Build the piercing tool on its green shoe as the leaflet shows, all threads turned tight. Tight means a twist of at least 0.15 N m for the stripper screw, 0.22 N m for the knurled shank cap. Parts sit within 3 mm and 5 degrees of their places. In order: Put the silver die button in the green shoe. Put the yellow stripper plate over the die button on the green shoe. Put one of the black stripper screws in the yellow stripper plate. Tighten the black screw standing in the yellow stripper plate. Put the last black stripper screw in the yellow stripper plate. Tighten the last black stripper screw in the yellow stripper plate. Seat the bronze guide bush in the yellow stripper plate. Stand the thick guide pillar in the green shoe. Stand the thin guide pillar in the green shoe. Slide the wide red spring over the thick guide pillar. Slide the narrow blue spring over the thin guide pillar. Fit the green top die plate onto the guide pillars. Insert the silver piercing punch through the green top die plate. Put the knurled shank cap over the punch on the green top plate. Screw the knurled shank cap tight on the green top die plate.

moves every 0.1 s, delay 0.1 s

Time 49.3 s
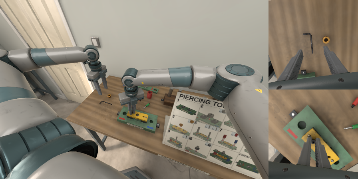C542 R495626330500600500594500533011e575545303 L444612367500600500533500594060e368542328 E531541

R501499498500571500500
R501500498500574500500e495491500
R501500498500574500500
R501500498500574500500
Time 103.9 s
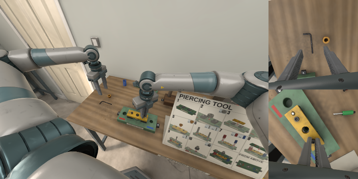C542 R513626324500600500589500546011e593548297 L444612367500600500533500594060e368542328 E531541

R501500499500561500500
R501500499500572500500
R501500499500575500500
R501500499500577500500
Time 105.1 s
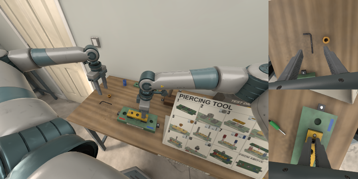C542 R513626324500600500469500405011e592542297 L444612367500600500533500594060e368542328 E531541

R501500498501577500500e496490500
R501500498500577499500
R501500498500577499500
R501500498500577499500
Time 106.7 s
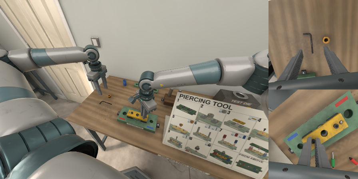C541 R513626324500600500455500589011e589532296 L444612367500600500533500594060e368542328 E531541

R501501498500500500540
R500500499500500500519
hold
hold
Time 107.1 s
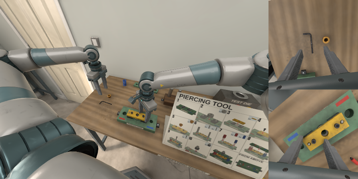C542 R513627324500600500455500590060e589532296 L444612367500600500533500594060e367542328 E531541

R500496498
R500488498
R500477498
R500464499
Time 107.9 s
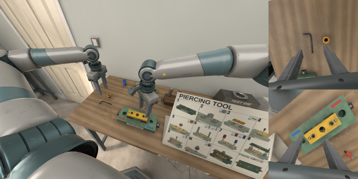C541 R513613324500600500456500590060e589525294 L444612367500600500533500594060e368542328 E531541

hold
hold
hold
hold
B500504503
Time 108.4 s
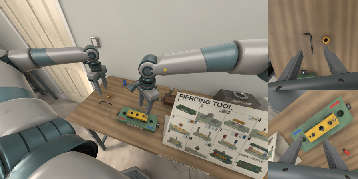C542 R513609324500600500456500590060e589522293 L444612367500600500533500594060e368542328 E531541

B502514509
B503528517
B504540525
B504550531
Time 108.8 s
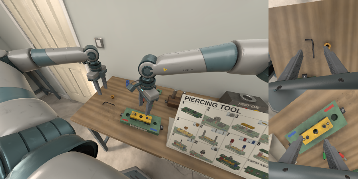C541 R512609325500600500455500590060e590522292 L443612368499600501533500594060e368542329 E531541

B505556535
B505558536
B505555535
B504550532
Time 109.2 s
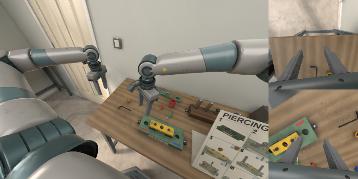C542 R513609324501600499455501590060e593522289 L443612367500600500533500594060e371543327 E531541

B504542527
B503531520
B502518512
hold
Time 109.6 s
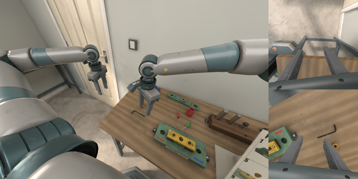C542 R514609323501600499456501590060e592522291 L444612366500600500533500594060e370542328 E531541

hold
hold
hold
hold
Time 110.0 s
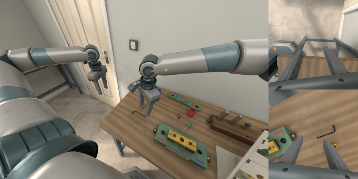C541 R513609324500600500456500590060e589522293 L444612367500600500534500594060e367542329 E531541

hold
hold
R502499498
hold
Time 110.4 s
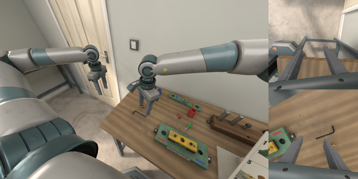C542 R513609324500600500455501590060e590522293 L444612367500600500533500594060e368542328 E531541

hold
hold
hold
E494501
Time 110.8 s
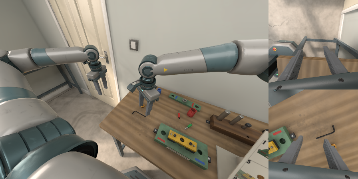C542 R513609324500600500455500590060e589522293 L444612367500600500533500594060e367542328 E531541

E472504
E440509
E405514
E379518
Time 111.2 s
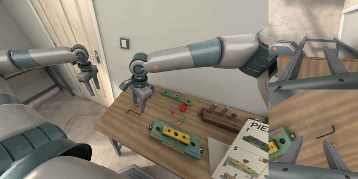C543 R500609325500600500444500583060e580522305 L425612359500600500521500598060e355542310 E523543

E368519
E374518
E396515
E431510
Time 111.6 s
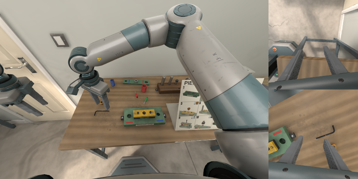C547 R450607314500600500410500544060e530520336 L369610305500600500469500595060e332540229 E493547

hold
hold
hold
hold
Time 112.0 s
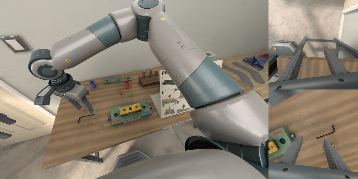C548 R436607304501600500404500527060e510519340 L357609282500600500453500588060e335539200 E483548

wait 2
R495504507500501500494
R487509515500503500500
R474518527500505500500
R465524536500507501500
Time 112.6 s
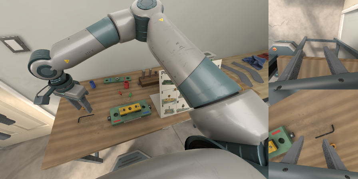C548 R434608306501600500404501528054e509521340 L357609281500600500452500588060e335539199 E483548

R460528542500507501500
R460528543501508501500
R466524536501506501500
R474518528501505501500
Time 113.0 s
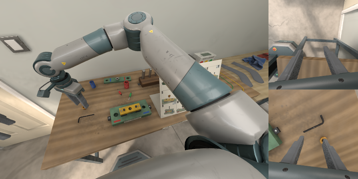C548 R422616318501600499406501535054e502529339 L357609281500600500452500588060e335539199 E483548

R484510517501503501500
hold
hold
hold
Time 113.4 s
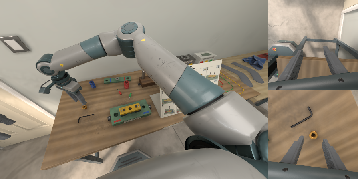C548 R415621326501600499408501539054e498535337 L357609281500600500452500588060e335539199 E483548

hold
R501508499
R501518498
R502529497
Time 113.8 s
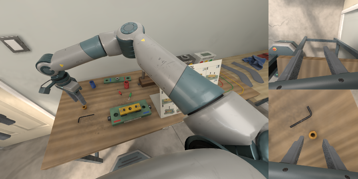C548 R415621326500600500408500539054e497535338 L357609281500600500452500588060e335539199 E483548

R502534497
R502531498
R501525498
R501515499
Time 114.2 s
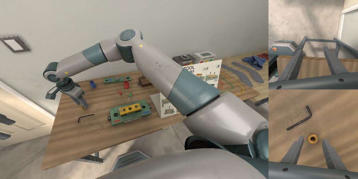C548 R415631325500600500408500540054e496541338 L357609281500600500452500588060e335539199 E483548

hold
hold
hold
hold
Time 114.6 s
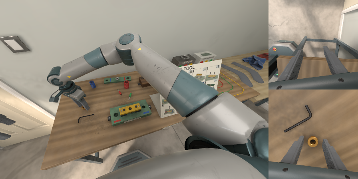C548 R415636325500600500408500540054e496543338 L357609281500600500452500588060e335539199 E483548

R502499499500500500460
R502499499500500500460
R501499499500500500460
R501499500500500501472
hold
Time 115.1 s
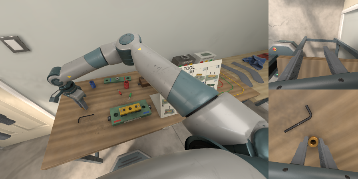C548 R415636325500600500408500539028e496543338 L357609281500600500452500588060e335539199 E483548

hold
R502493499
R504483499
R513472498500501500500
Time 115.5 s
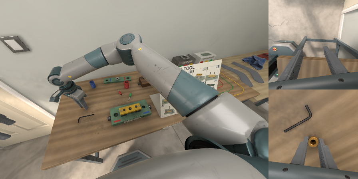C548 R415635325499600500408500539028e496543338 L357609281500600500452500588060e335539199 E483548

R528464496500502500500
R544462495500503500500
R557464493500503500500
R564466493500504499500
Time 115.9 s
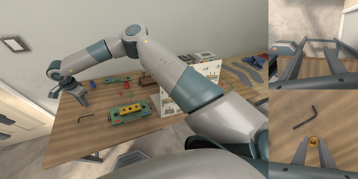C548 R422626325499600500409499541028e503535341 L357609281500600500452500588060e335539199 E483548

R567468492500504499500
R568469492499504499500
R568470492499504499500
R569473492499504499500
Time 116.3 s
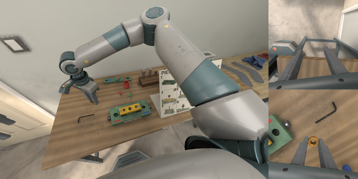C548 R442615322499600501411498545028e521525346 L357609281500600500452500588060e335540199 E483548

R570478492499504499500
R572487492499504499500
R573497492499505499500e561490504
R571508492500505499500
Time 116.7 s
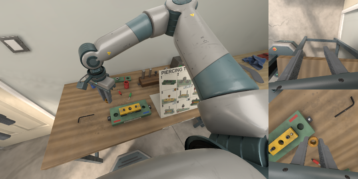C548 R464608320499600500413499549028e541518349 L357609281500600500452500588060e335540199 E483548

R567517492500505499500
R558521493500504499500
R545521494
R529516496
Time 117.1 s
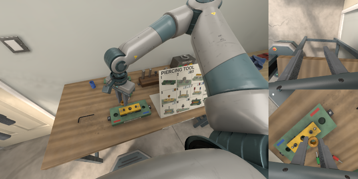C548 R485612318499600501416499554028e559518350 L357610281500600500452500588060e334540199 E483548

R516509497500501500500
hold
hold
hold
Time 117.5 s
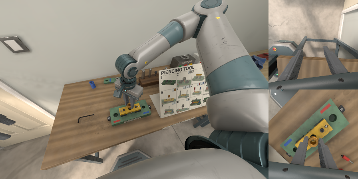C548 R492616317500600500416499555028e565521350 L357610281500600500452500588060e334540199 E483548

hold
R501507500
R501514500
R501517500
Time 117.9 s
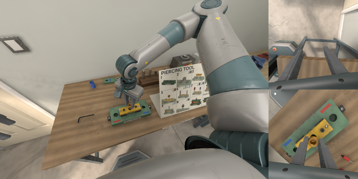C548 R492617317499600500416499555028e565521351 L357610281500600500452500588060e334540199 E483548

R501515500
R501513500500500500500
R501512499
R501510500
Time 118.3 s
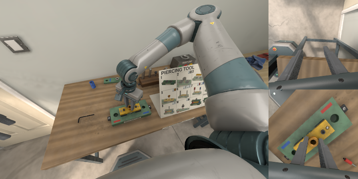C548 R492622317500600500416499555028e564525352 L357610281500600500452500588060e335540199 E483548

hold
hold
hold
hold
R502505500500500500514
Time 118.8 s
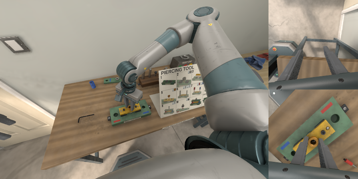C548 R492623317500600500416500555028e564527353 L357610282500600500452500588060e334540199 E483548

hold
R501503499
R501499499500500500500
hold
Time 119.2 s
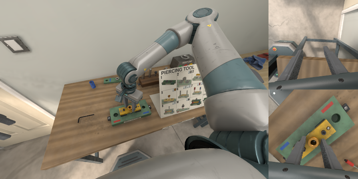C548 R492625317500600500416500555042e563527352 L357610281500600500452500588060e335540199 E483548

R501494499
R501490499e500490497
R501486499
R501486499
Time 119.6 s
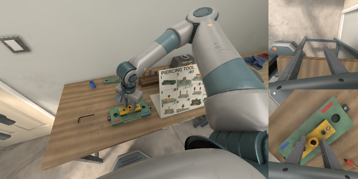C548 R492624317500600500416500555042e563526352 L357610281500600500452500588060e335540199 E483548

R501490499
hold
hold
R501499500
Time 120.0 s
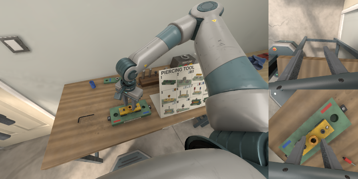C548 R492620317500600500416500555042e564523351 L357609281500600500452500588060e335540199 E483548

hold
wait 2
R501499499500500500460
R501499499500500500460
R501499499500500500460
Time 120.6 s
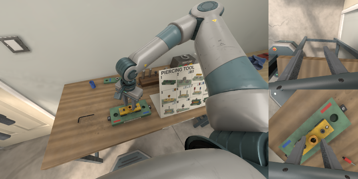C548 R492620317500600500416500555040e564523351 L357609281500600500452500588060e335540199 E483548

hold
R501501499
R501505499
R501510499
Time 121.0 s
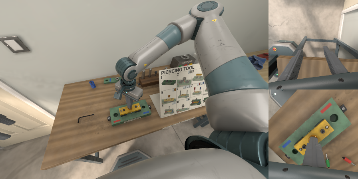C548 R492620317500600500416500555000e564523351 L357609281500600500452500588060e335540199 E483548

R501512499
R502513499
R502518500
R502520500
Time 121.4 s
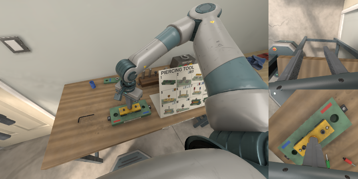C548 R492622317500600500416500555000e563525352 L357609281500600500452500588060e334540199 E483548

R502518500
R502517500
R502514500
R502509500
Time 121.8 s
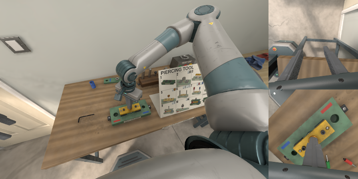C548 R492622318500600500416500555000e563526353 L357610282500600500452500588060e334540200 E483548

R502505500
R502502500
R502501500
hold
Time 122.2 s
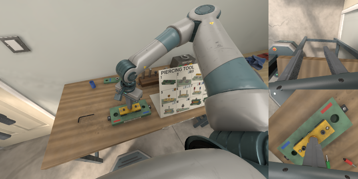C548 R492622317500600500416500555000e564525352 L357610282500600500452500588060e334539200 E483548

hold
hold
hold
R502501500500500500540
R502501500500500500540
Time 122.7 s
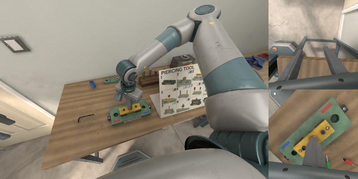C548 R492622317500600500416500555000e564525352 L357609281500600500452500588060e335540199 E483548

R502501500500500500540
R501501499500500500525
hold
hold
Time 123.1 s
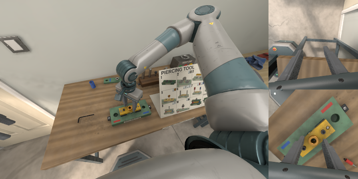C548 R492622317500600500416500555052e564526352 L357609281500600500452500588060e334540199 E483548

R502494500
R502484502
R505473511e515482493
R509465524e526479490
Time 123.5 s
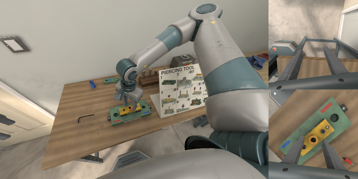C548 R492620317500600500416500555052e564525352 L357609281500600500452500588060e335540199 E483548

R515463539
R519464550
R521468557
R521470560
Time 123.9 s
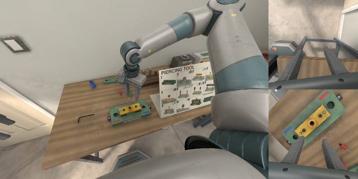C548 R496608330500600500416500555052e575519348 L357609281500600500452500588060e335540199 E483548

R522474561
R522476563
R523480564e520502494
R523483565e515502496
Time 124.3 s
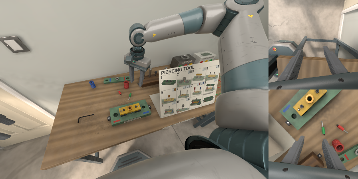C548 R503600350500600499416500555052e586519345 L357609281500600500452500588060e334540199 E483548

R524488565
R524491566
R523495565
R522498564
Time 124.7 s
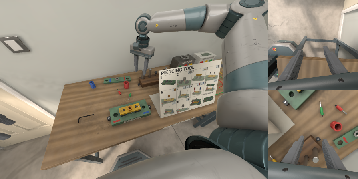C548 R510596371500600499416500555052e591520344 L357610281500600500452500588060e334540199 E483548

R520499556
R517500544
R511500530
hold
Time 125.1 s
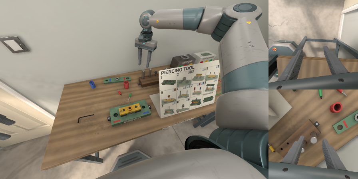C548 R517596389500600499416500555052e590524345 L357610281500600500452500588060e334540198 E483548

R503500506
hold
hold
R501499499
hold
